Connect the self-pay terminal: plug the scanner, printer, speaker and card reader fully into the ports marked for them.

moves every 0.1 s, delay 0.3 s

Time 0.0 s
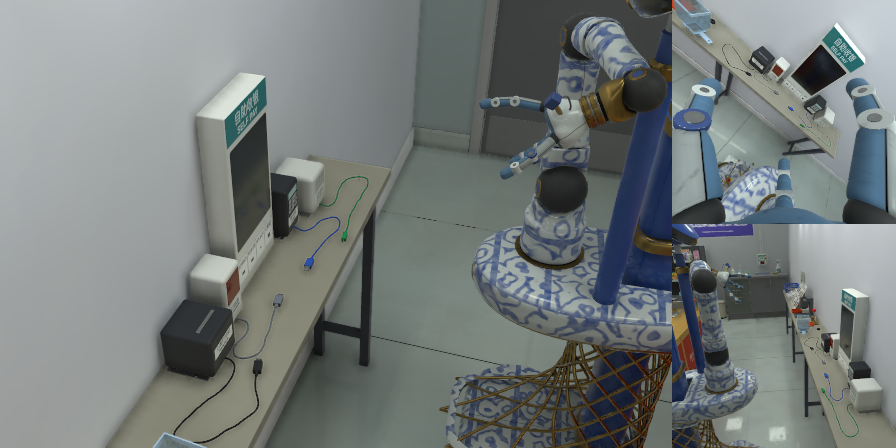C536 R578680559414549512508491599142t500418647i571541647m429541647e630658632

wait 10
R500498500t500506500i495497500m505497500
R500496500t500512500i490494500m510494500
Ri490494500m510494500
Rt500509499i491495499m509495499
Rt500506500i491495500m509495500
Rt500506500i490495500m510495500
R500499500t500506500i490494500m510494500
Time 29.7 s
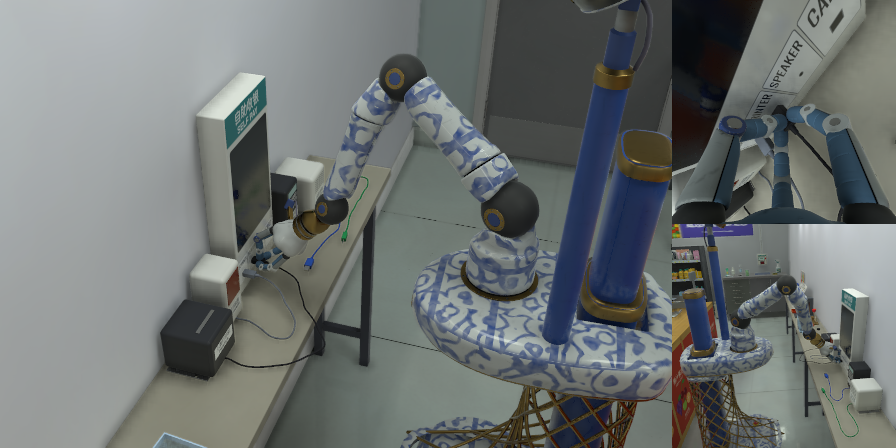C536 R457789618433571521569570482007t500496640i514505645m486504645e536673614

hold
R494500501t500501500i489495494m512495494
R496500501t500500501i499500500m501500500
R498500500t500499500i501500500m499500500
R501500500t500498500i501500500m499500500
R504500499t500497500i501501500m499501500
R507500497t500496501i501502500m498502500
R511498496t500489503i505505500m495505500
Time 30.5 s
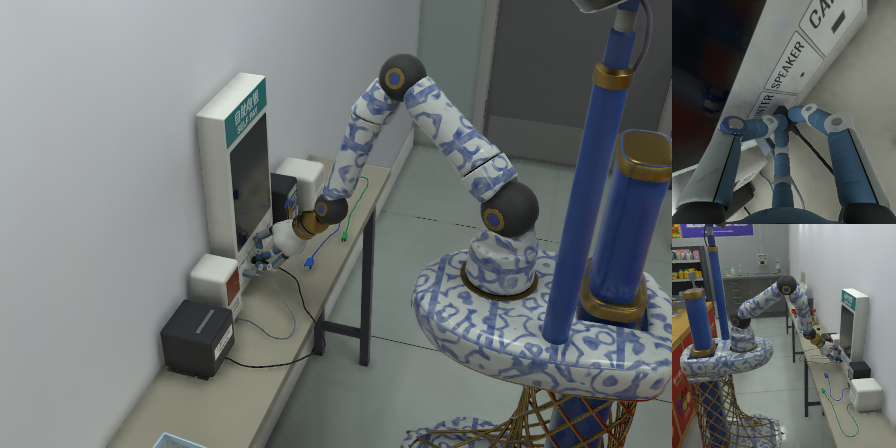C536 R457789618433571521569571482009t500496640i516506646m484505645e536672614

R513495496t500487505i505506501m496506501
R513493497t500487505
R511493497t500492503i502502501
R507496498t500495502
R503498499
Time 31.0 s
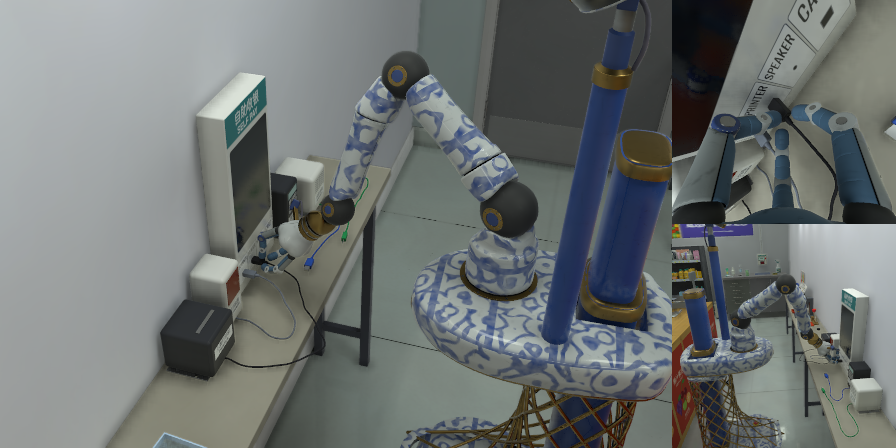C536 R462788616432571521568571482025t500483644i520510646m480510646e539670614

Rt500498501
hold
hold
hold
hold
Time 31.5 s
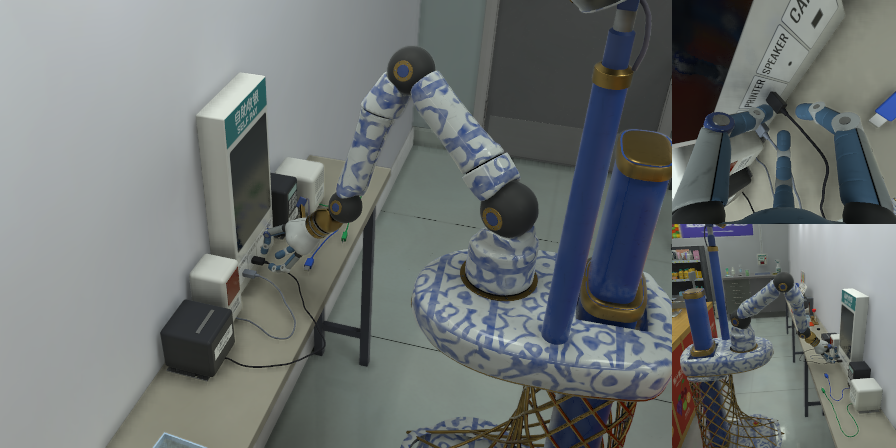C536 R465786615433571521568571482032t500476647i521512647m479512646e540669614

R502498501497505500500t500496500i503502500m497502500
R504497503493510500500
R506497505491514500500m497502500
R506497506490516500500
R506496506490516500500e507497503
R506495506490516500500e509497505
R506496506490516500500e510498507
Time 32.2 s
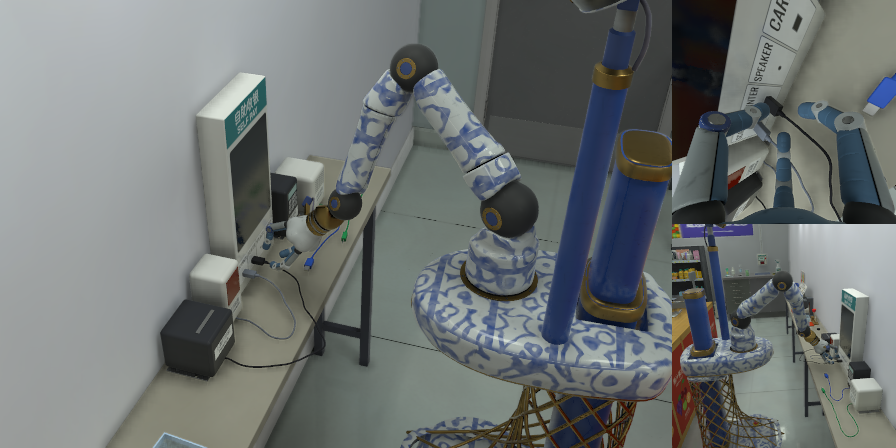C536 R467785617437573525563567461039t500472647i524513647m476513646e542667614

R505496505490516500500e508498505
R505497506490516500500e506496500
R506497506489516499500e504493494
R506498506489516497500e501491490
R505497506488515496500e498489486
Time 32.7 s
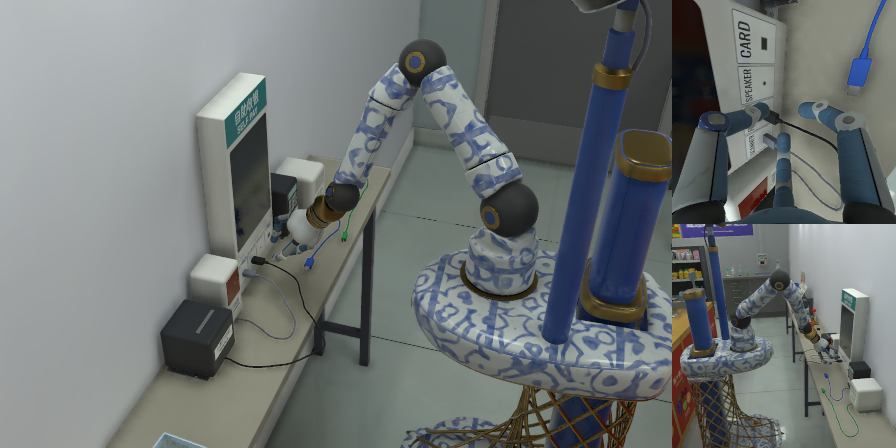C536 R470783621444578528547558433039t500472647i524513647m476514646e546665616

R504498506488514495500e495489481
R505499505488513494500e491489475
R504499504489512494500e489491475
R501499504490510495500e496497491
R501500504490510495500e507507517
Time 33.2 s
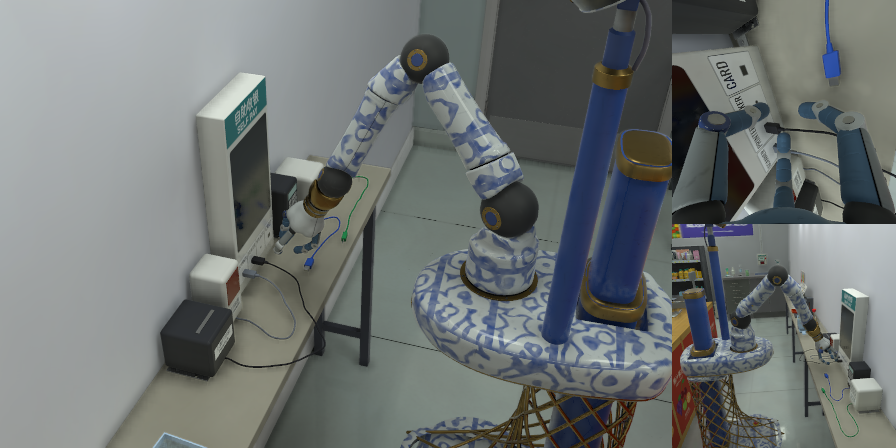C536 R473783624458588523530538412039t500472647i524514647m476514646e545660608

R504502504488511493500
R506501505487512492500
R505501504486512492500
R504501504486512493500
R504501504487513493500
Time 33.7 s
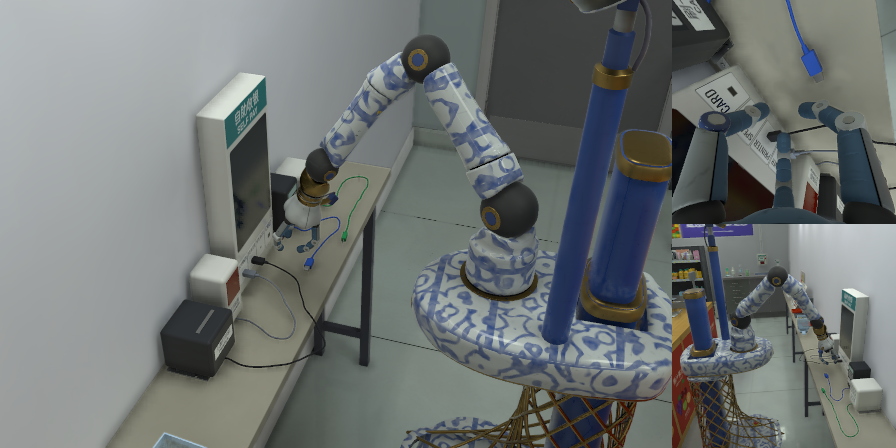C536 R475783626471595512514517402040t500472647i524514647m476514646e548664616

R504501505487513493500
R503501505487512493500
R503501505487512493500
R504501505487512493500
R504501505487512493500e506523518
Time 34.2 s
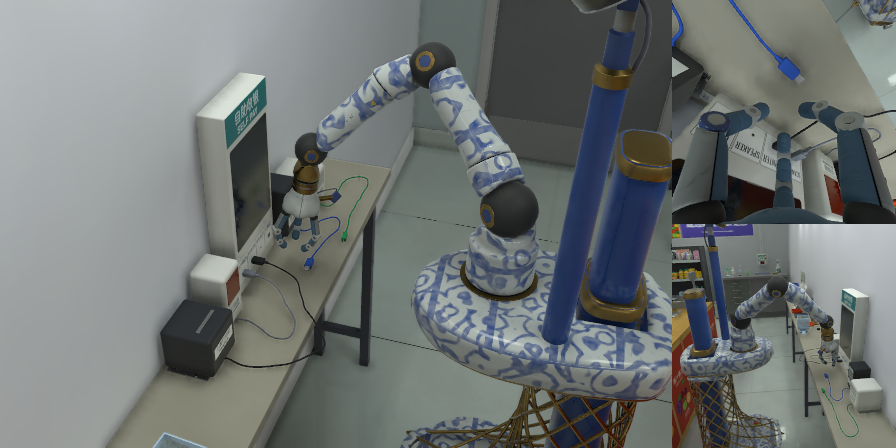C536 R478783628484599493491492401040t500472647i524514647m476514646e552673628

R504501506487512493500e507526520
R504501506487513493500e508529520
R504501505487513493500e508531519
R504502506487512493500e507531516
R504502506487512493500e505530514
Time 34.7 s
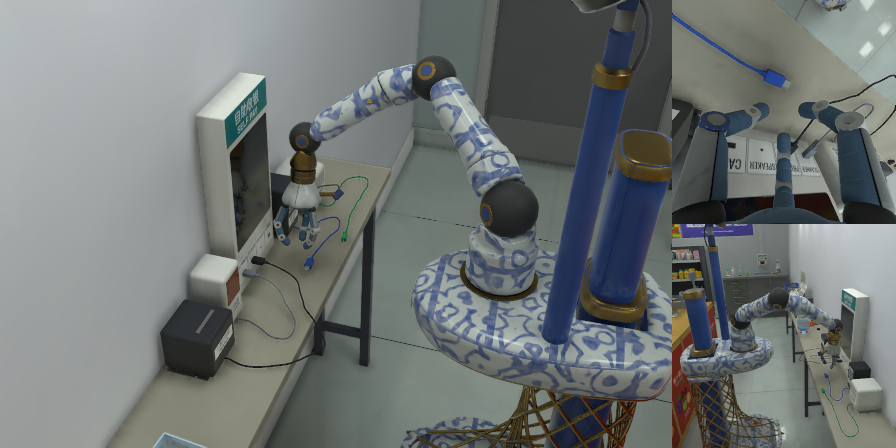C536 R480784630493596472467472410040t500472647i524514647m476514646e555685637

R504502505487512493500e506532513
R505502505488513493500e507531512
R505503506488513493500e507531510
R505504506489513493500e508528508
R505505506490514492500e505524506
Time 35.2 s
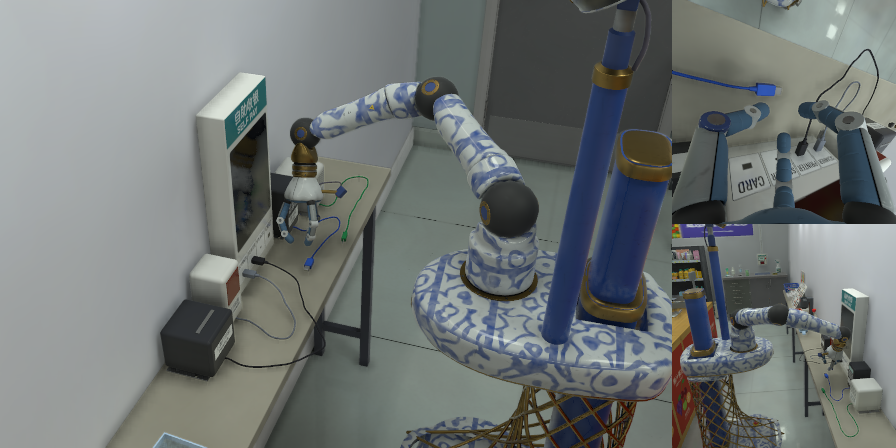C536 R483785633496587452444458429040t500472647i524514647m476514646e559702645

R506506506490515492500e507521505
R507508506491515493500e511520505
R507509507492516493500e512519505
R507509507493516492500e513518504
R507510507494516492500e514517504
